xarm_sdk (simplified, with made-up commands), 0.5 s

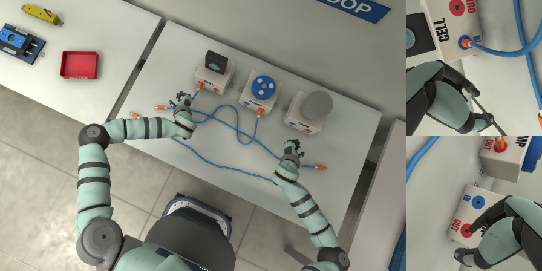R 588 -223 83, 44 -63 -64, 74 65 -14, 17, tips 13 19 104, 13 60 105, 6 37 62. L 570 292 85, 13 76 -64, -95 27 13, 18, tips 13 -18 104, 13 -60 106, 6 -36 62. Base. Camera 287 47 1214, 17 7 -98, 41 -91 0
right.set_servo_cartesian([588.5, -223.2, 83.0, -167.7, 49.3, 140.7])
right.set_gripper_position(181)
right.move_thumb(13.2, 18.6, 104.2)
right.move_index(12.9, 60.0, 105.3)
right.move_middle(5.5, 36.7, 61.9)
left.set_servo_cartesian([569.6, 292.1, 85.3, 168.4, 49.1, -114.7])
left.set_gripper_position(185)
left.move_thumb(13.2, -18.2, 104.4)
left.move_index(13.1, -60.5, 105.8)
left.move_middle(5.5, -36.2, 61.9)
base.move(0.0, 0.0, 0.0)

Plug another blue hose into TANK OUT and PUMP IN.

right.set_servo_cartesian([574.8, -283.5, 69.8, -167.2, 49.8, 125.9])
right.set_gripper_position(182)
right.move_thumb(13.0, 18.5, 104.2)
right.move_index(12.8, 59.7, 105.3)
right.move_middle(5.5, 36.7, 62.0)
left.set_servo_cartesian([551.0, 310.5, 72.7, 167.7, 49.3, -93.5])
left.move_thumb(13.3, -17.5, 104.3)
left.move_index(13.1, -61.3, 105.7)
left.move_middle(5.5, -36.5, 61.7)
base.move(0.1, 0.0, 0.0)
